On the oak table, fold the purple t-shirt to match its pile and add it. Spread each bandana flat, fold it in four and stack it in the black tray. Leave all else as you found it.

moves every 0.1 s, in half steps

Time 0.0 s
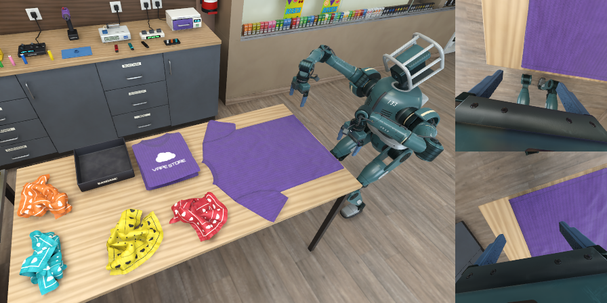C547 R618737580500600499536499407110e659693643 L669746495501600500464500593110e729702453

hold
R497480499498500505500 L494478496498500505500
R495452498497500511500 L483446493495500512500
R492432497494500514500 L478422491494500514500
R491428496493500517500 L476418492495500516500
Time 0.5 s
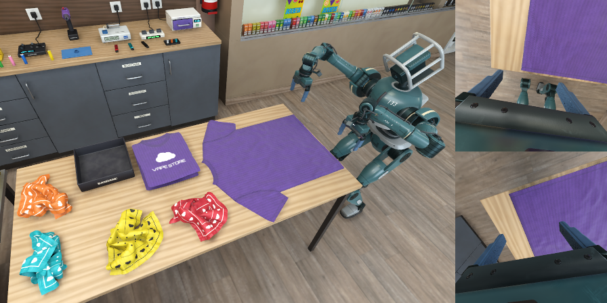C547 R616726580491600496537499407110e660689644 L665733493492600497464500593110e729698454

R491428496493500517500 L477420490493500517500
R492426497493500517500 L477418490493500517500e502462517
R490428498495500516500 L475418490493500517500e503460519
R492428497495500516500 L475420490493500517500e501464520
R491428496493500517500 L475420490493500517500e499466521
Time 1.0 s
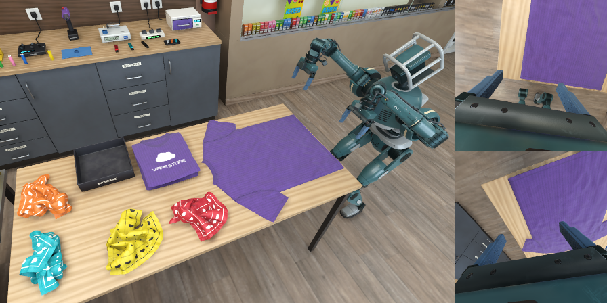C547 R614706579476597490537500407110e664682643 L658711490476597491464500593110e730689459

R491428496493500517500 L475418490493500517500
R492428497495502516500 L476418492493500517500
R492428497495500516500 L475418490493500517500
R491426496493500517500e520470487 L477418490493500517500
R490428498493500517500 L477418490493500517500
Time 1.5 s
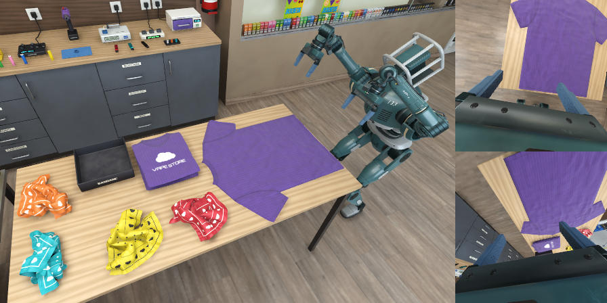C547 R612686578461591485536500407110e669675641 L652688488461591485464500593110e729680466

R492426497493500517500 L475418490493500517500
R492426497493500517500 L475418490493500517500e500464538
R491426496495500516500 L476418492493500517500
R492426497495500516500 L476418492493500517500
R495446498496502513500 L481440494496500513500
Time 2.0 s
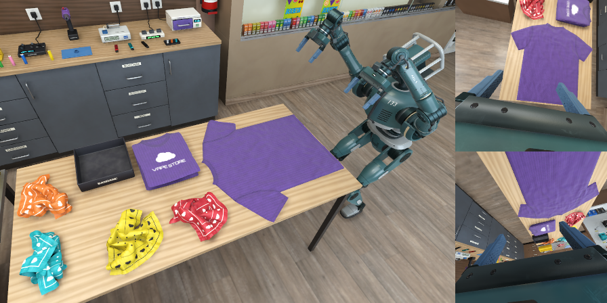C547 R610666577448583480536500407110e673669635 L645666485448583480464500593110e727671478

R497478499 L492474497
hold
hold
hold
hold
R500498500 L500500500
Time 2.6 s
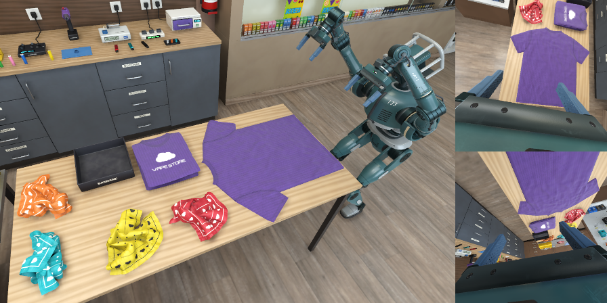C547 R609664577447582480536500407110e674668634 L645664485447582480464500593110e727670479

R500490500e501488502 L499490498e502488499
R500476500e501474502 L500476500e502474499
R500462500e502462499 L501460502e501462502
R500450500e504456494 L500450500e499456507
R500448500e503454492 L500448500e499454507
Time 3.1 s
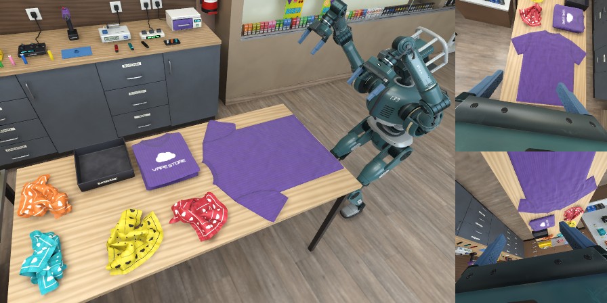C547 R609655577446582479536500407110e675660633 L645655485447582480464500593110e727662480

R500452500e501456497 L500454500e500456504
R500458500e500458500 L500456500e500458500
R500460500e499458503 L500458500e501458497
R500458500e501458502 L500458500e501458497
R500458500e499458503 L499460498e501458497
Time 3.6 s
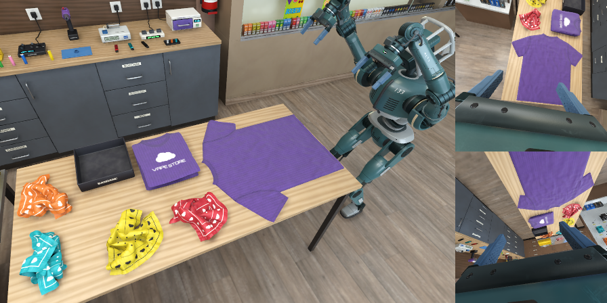C547 R609643577447582480536500407110e675648633 L645643485447582480464500593110e726650481

R500468500e498462510 L499468498e503462489
R500484500e497476513 L500484500e504476487
L500496500
hold
hold
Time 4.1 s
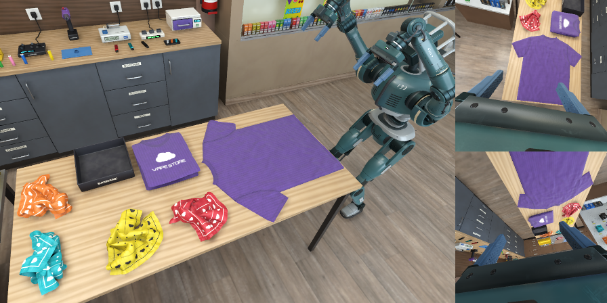C547 R609640577447582480536500407110e674643635 L645640485447582480464500593110e727644479

R500498500
hold
B500501500
B500504500
B500507500
B500511500
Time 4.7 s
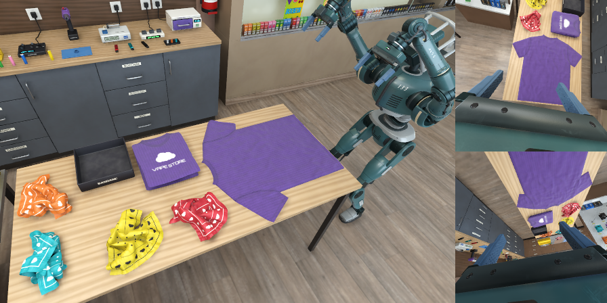C547 R610639575447582479536500407110e675642633 L645639483447582480464500593110e727644478

B500515500
B500518500
B500521500
B500525500
B500528500
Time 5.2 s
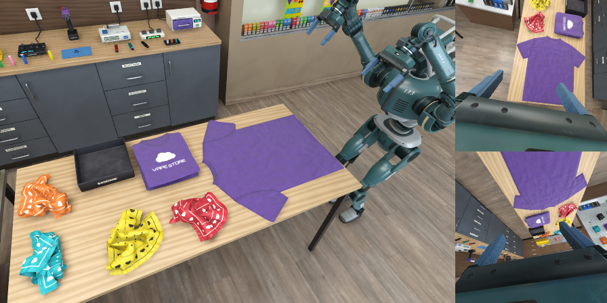C547 R614639564447582479536500407110e679642623 L650639472447582479464500593110e731644468

B500530500
B500531500
B500533500
B500535500
B500537500
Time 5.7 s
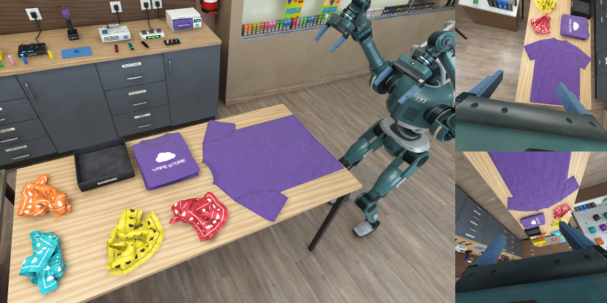C547 R621639547447582480536500407110e685642607 L656639455447582480464500593110e738644451

B500538500
B500538500
B500538500
B500538500
B500538500
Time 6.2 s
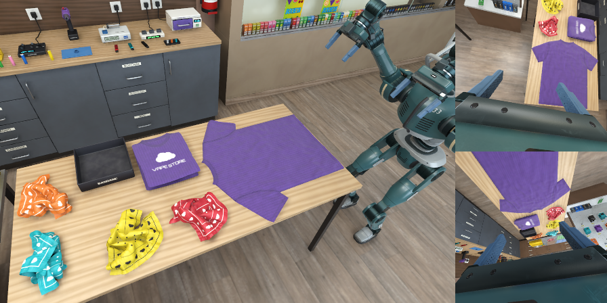C547 R628639528447582480536500407110e693642587 L664639435447582480464500593110e745644432

B500537500
B500535500
B500534500
B500532500
B500530500
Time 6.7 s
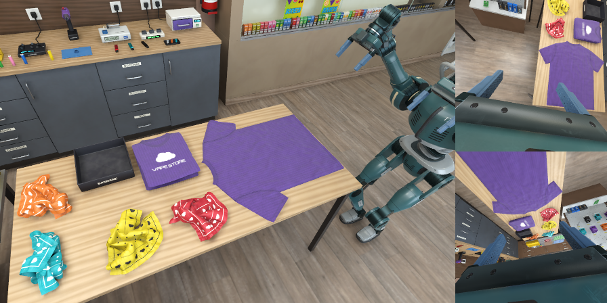C547 R635639510446582480536500407110e699642569 L671639418447582480464500593110e752644414

B500527500
B500525499
B500522499
B500518500
B500515501
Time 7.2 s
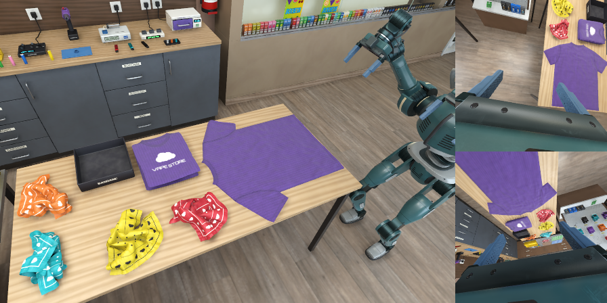C547 R640639499446582480536500407110e704642557 L675639406447582480464500593110e757644402

B500512500
B500508500
B500504500
hold
B500502497
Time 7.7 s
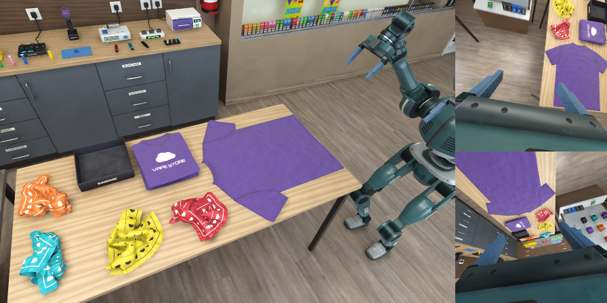C547 R641639496446582480535500406110e706642553 L676639404447582480464500593110e758644398

B500504494
B500506492
B500509489
B500511486
B500513483
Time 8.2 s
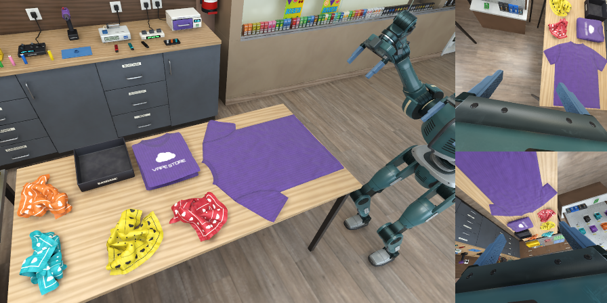C547 R642639498446582482532500405110e709642553 L674639405446582482468500595110e756644396

B501515481
B501517478
B500518475
B500520472
B501523470
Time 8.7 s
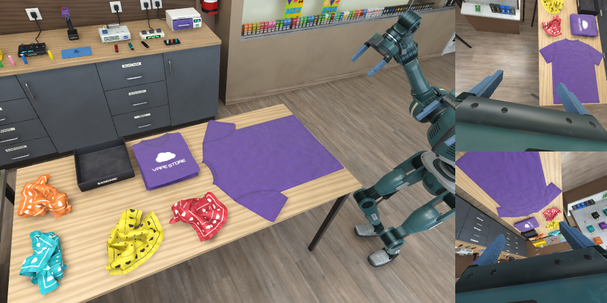C547 R647639503444582487523500403110e718642551 L669639407444582487477500597110e750644390

B501525468
B501526466
B501527463
B501529461
B501531459
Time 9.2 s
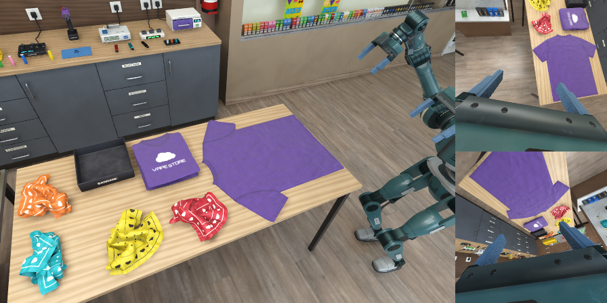C547 R654639508443582495509500400110e730642546 L663639410443582495491500600110e741644383

B501532457
B501533455
B501534454
B502535453
B502537452
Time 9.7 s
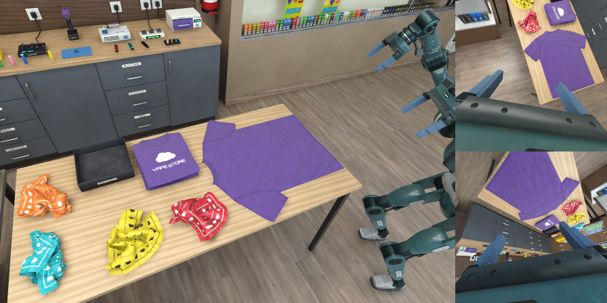C547 R664639514443582505491500400110e746642538 L655639415443582505508500600110e728644375

B502538450
B502538449
B502538448
B502539448
B502540447
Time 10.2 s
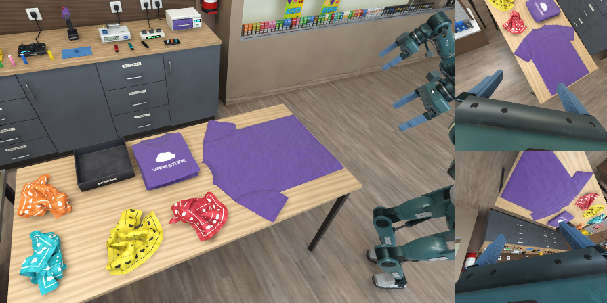C547 R676639518445582516472500404110e761642526 L648639423445582516528500596110e712644369

B502540447
B502540446
B502540446
B502540447
B502540447
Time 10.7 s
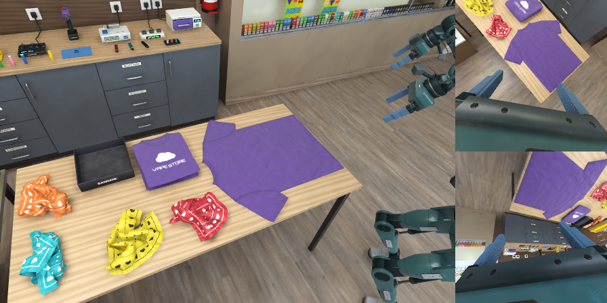C547 R689639519449582527453500412110e773642510 L642639432450582527547500588110e694644367

B502540447
B501539448
B501538449
B502538449
B502537450
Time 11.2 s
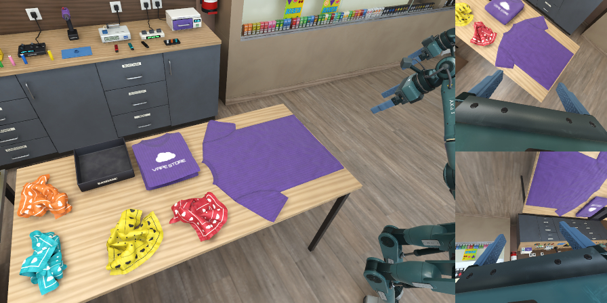C547 R702639518456582536436500423110e783642492 L639639442456582536563500577110e676644368

B502536452
B502535453
B501534454
B501533456
B501532458
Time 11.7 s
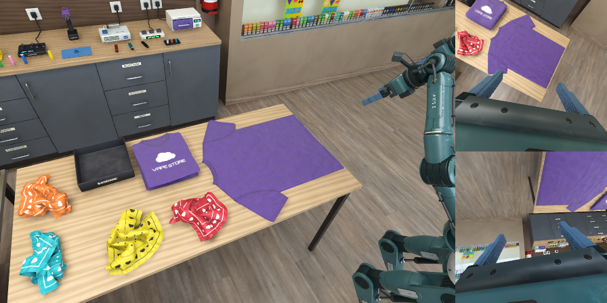C547 R713639516463582544424500435110e788642475 L637639451463582543576500565110e661644372

B501530460
B501528462
B501527464
B501525466
B501524469
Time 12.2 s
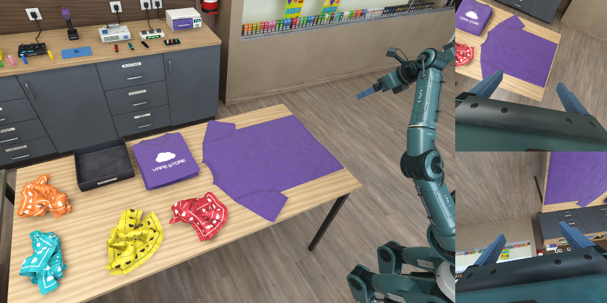C547 R721639512469582548415500447110e790642461 L637639459469582548584500554110e649644377

B501522471
B500520473
B500518476
B500516479
B500514481
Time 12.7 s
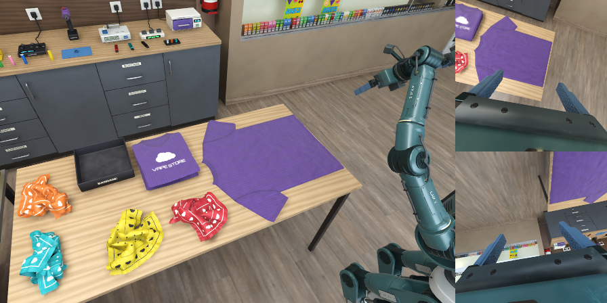C547 R726639509474582551411500455110e790642451 L638639464474582551589500546110e642644381

B500512484
B500510487
B500507490
B500505493
B500503496
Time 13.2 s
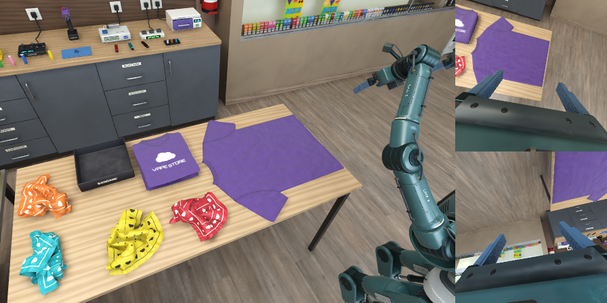C547 R728639507476582552409500458110e790642446 L639639466476582552591500542110e638644384

hold
hold
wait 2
B502503500
B506507500
B510512500
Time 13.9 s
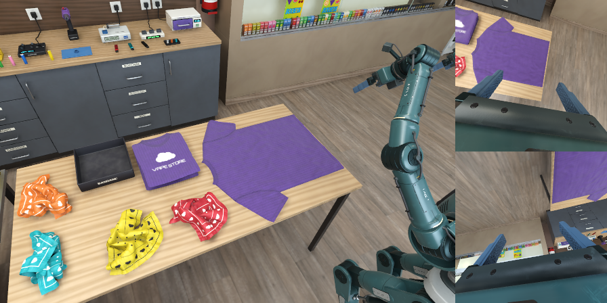C547 R727639507476582552409500458110e788642446 L637639466476582552591500542110e637644384

B513516500
B516520500
B520524500
B523528501
B525531501
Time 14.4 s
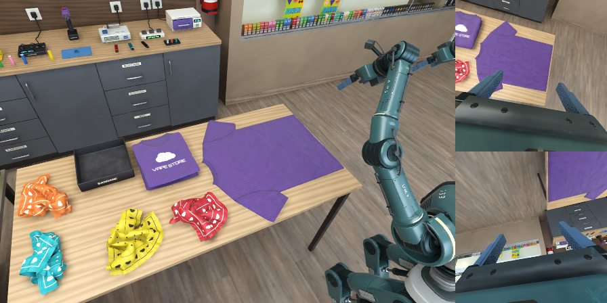C547 R712639511476582552409500458110e773642450 L622639470476582552591500542110e622644388

B526533500
B528534500
B529536500
B530537501
B530537501
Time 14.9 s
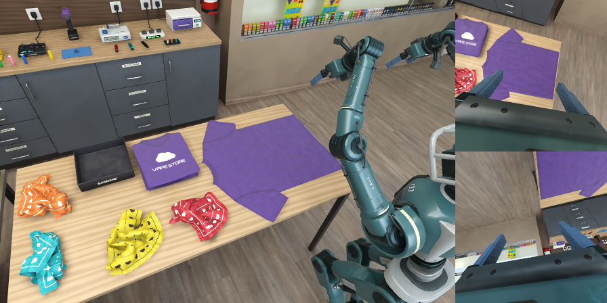C547 R688639518476582552409500458110e749642456 L598639476476582552591500542110e598644394

B530537501
B529536500
B528534500
B526532500
B524529501
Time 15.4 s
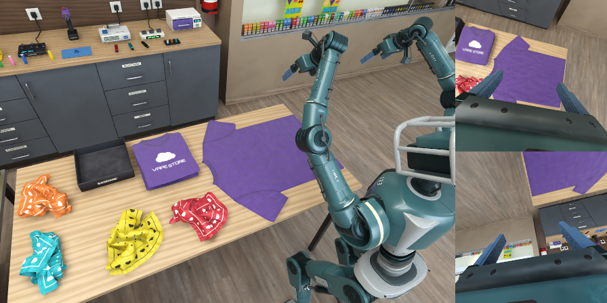C547 R663639524476582552409500458110e725642463 L574639482476582552591500542110e574644400

B521526501
B518523500
B516519500
B513515500
B509511500
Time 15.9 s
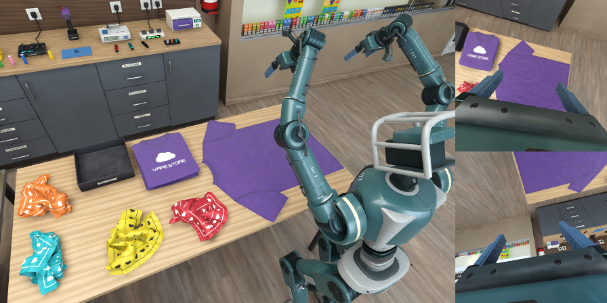C547 R648639527476582552409500458110e710642466 L558640486476582552590500543110e559644403

B504506500
hold
hold
hold
hold
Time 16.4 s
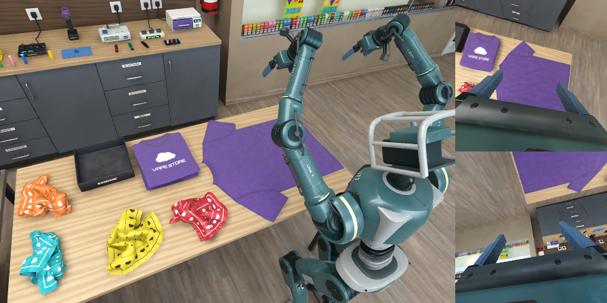C547 R647639528476582552409500458110e708642467 L557639486476582552590500543110e557644403

hold
hold
hold
R506538490495500498494 L502536479495500498494
R514576479491500496488 L507574456491500496488
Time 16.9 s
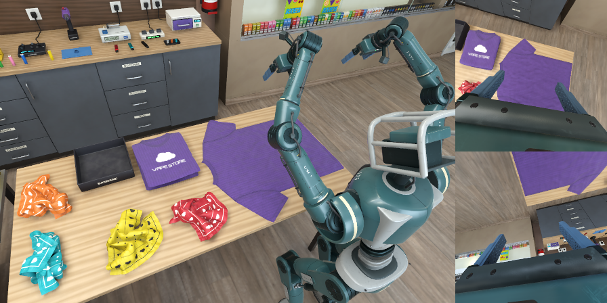C547 R647645526477583550409500458105e710644468 L557645483476584550590500543101e554646402

R517590476488500495500 L507588449490500494500
R516588474488500495491 L507588449488500495494e442536462
R517586476488500495500 L507588447488500495500
R517588476488500495494 L509588448487500493493
R517588476488500495500e538528508 L509586448487500493500
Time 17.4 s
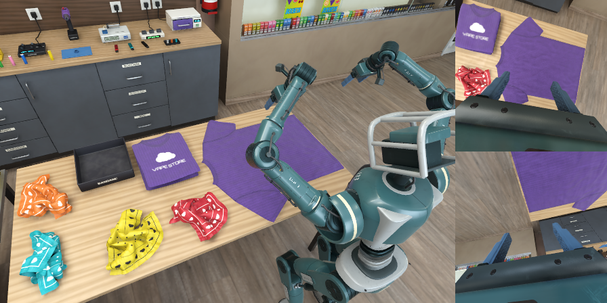C547 R652669519481589541409500458086e725653472 L560669469481589541590500543085e538657392

R517588476488500495494 L507586449488500495494
R518586473488500495500 L507586449488500495500
R516586474488500495494 L508586451488500495494e472534467
R517586476487500496500 L508586451486500494500e474532466
R517586476487500496494 L507586449486500494494e475534468
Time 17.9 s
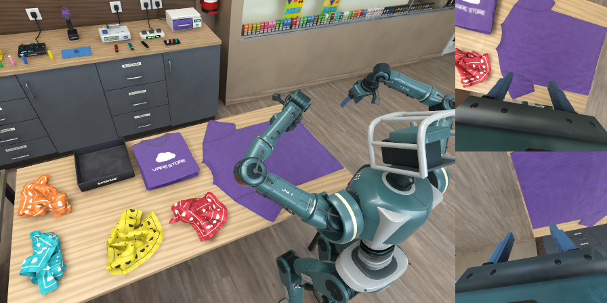C547 R657693512485594531409500458069e734662474 L562693455485594531590500543069e529667383

R517586476488500495500 L509586448488500495500
R516586474487500493494 L507586449488500495494
R516586474488498495500 L508586451488500495500
R517586476488498495493e519528502 L508586451488500495494
R517586476488500495500e514524502 L507586449488500495500
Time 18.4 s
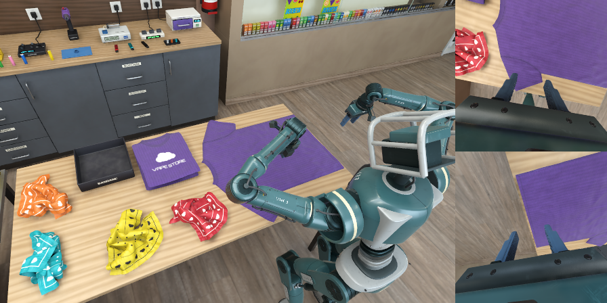C547 R661717505490597521409500458054e739671475 L565717441490597521590500543055e523677375

R517584476488500495494e513526503 L507586449488500495494
R517586476488500495500 L508584451488500495500
R518586475488500495494 L508584451488500495494
R518584473488500495500 L507586449488500495500
R516584474490500494494 L507586449490500494494e496530466
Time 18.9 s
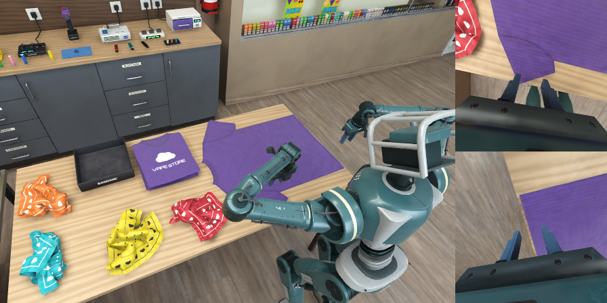C547 R666740498495599510409500458038e742679476 L567741426495599510590500543039e520688366

R517584476490500494500 L507586449490500494500
R517586476488500495494e501524506 L510584450488500495493
R517586476489500497500e496524506 L510584450488500495500
R515578477491500496500 L507578456488500495500
R510546484494500496500 L504548473
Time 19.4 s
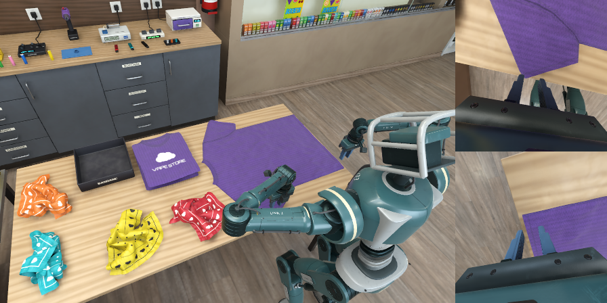C547 R670763492500600501409500458030e742686478 L570763413500600500590500543030e520696359

R503516496 L500516491
hold
R500498500 L500500500
R500502500 L500502500
R499518498 L502518499
R497538499 L502538499
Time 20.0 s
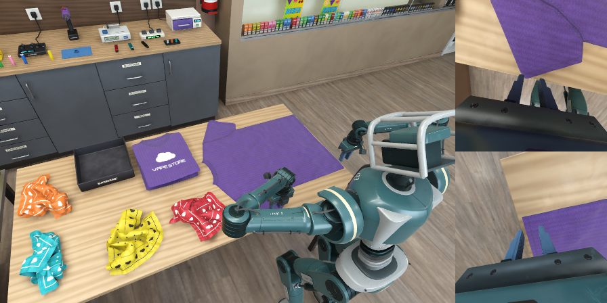C547 R670765492500600500409500458030e741687479 L570765413500600500590500543030e520698359

R496546497 L500546500
R496548497 L500546500
R496546497 L501546502
R496544497 L500544500
R497526499 L500526500
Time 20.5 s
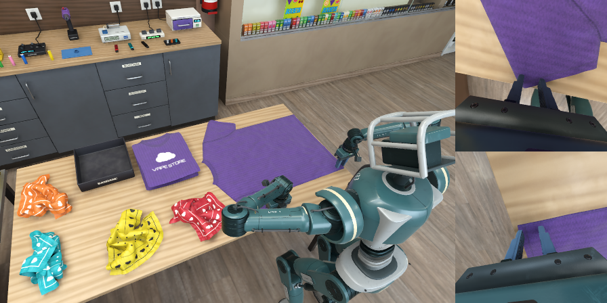C547 R669778491500600500409500458030e738692481 L570778413499600500590501543030e520702361

R500508500 L500508500
hold
hold
R500502500 L500502500
R500504500 L500504500e499496503
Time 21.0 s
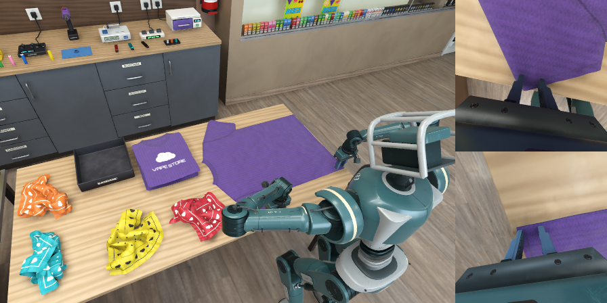C547 R669779491500600500409500458030e738693482 L570779413500600500590500543030e520703362

R500504500 L500504500e499496503
Le499494503
hold
hold
R500504500 L501504502
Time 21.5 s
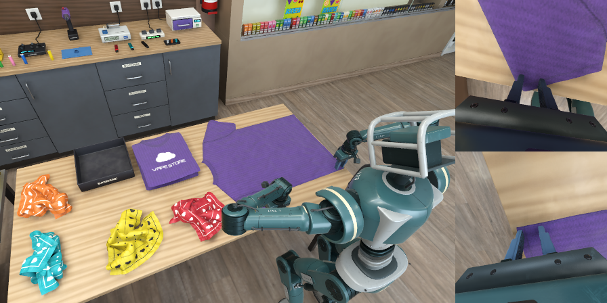C547 R669780491500600500409500458030e737693482 L570779413499600500590501543030e520701362

R498506501 L501506502
L500504500
R500502500
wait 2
R500504500 L500502500
R500506500 L500504500
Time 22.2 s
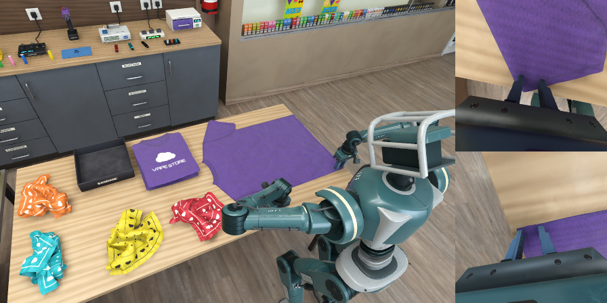C547 R669780491500600500409500458030e737693482 L570780413499600500590500543030e520702363

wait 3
L500504500
L500506500
L500506500499500498500
hold
hold
R500506500500500500494 L500506500500500500495
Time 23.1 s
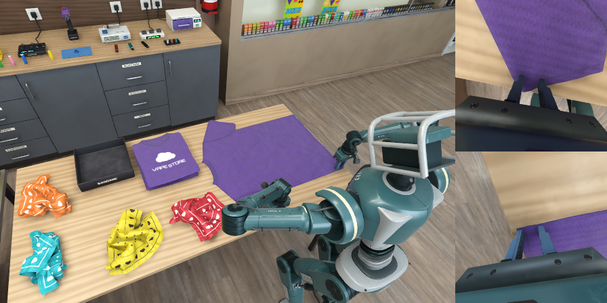C547 R669780491500600500409500458030e737693482 L570781413500600500590500543030e520702362

hold
hold
hold
R502506499497500499495 L499506498498500501494
hold
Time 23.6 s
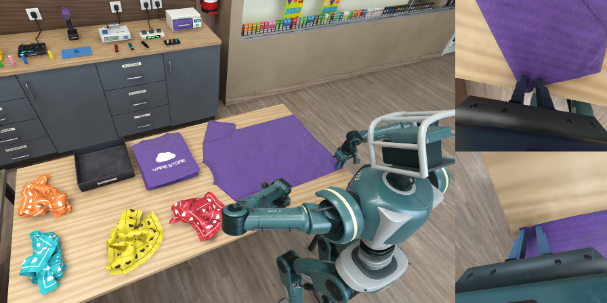C547 R669780491500600500409500458020e737693482 L570781413500600500590500543019e520702362

hold
R502506499500500500500
R502506499500500500494 L499506498500500500495
hold
hold
L499506498498500501500
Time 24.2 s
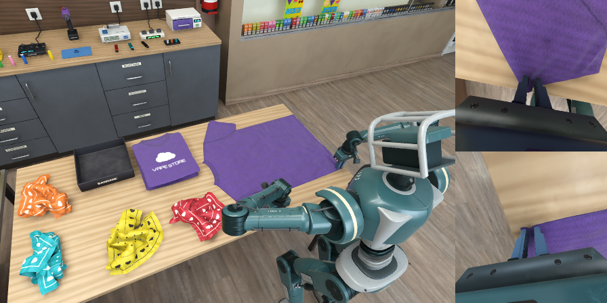C547 R669780491500600501409500458014e737693482 L570781413501600501591499542015e520702362

R500506500499500498496 L497506499498500501495
hold
R502506499498500501497
hold
L500506500498500501497
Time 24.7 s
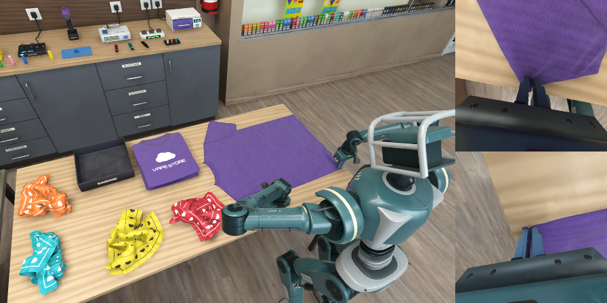C547 R669780491499600500409499457007e737693482 L570781413501600500591499542010e520702362

hold
L497506499
hold
L497506499501500502495
hold
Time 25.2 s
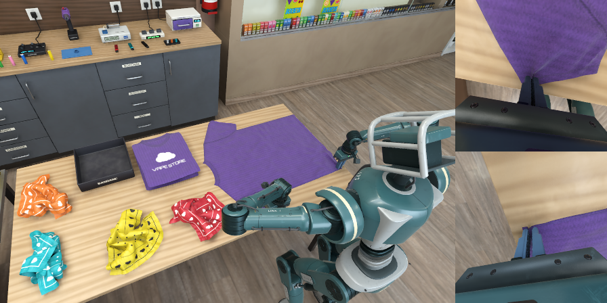C547 R669780491499600500409499457007e737693482 L570781413500600500591500542003e520702363

hold
hold
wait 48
R501492502 L496482505
R501478506496500497500 L491460514501500502500
R498472510 L491448518504500503500
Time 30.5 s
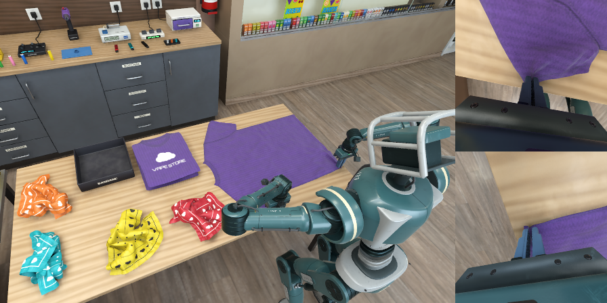C547 R669777492500600499409500457007e738692482 L569775415499600501591500542003e520701362

R497472511497500499500e494482501 L490448521504500503500
R495474512497500499500 L490450523503500501500
R494474514496500497500 L487450527503500501500
R494476514 L486450530504500503500
R493474517 L485450532504500503500
